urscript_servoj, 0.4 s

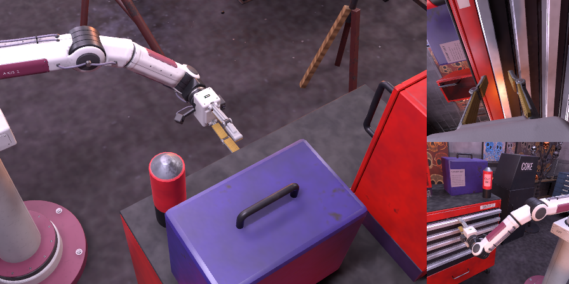R joints 14 87 47 80 -80 -136, 663 -442 833, 0 -100 0, 0 0 -100, 56. Camera 117 -1153 2061, 33 49 -81, 84 -53 2
servoj([0.2511, 1.5201, 0.8122, 1.3974, -1.3914, -2.3653])
rq_move(156)

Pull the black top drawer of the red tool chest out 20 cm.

servoj([0.3046, 1.5582, 0.7210, 1.3709, -1.3417, -2.4111])
rq_move(227)
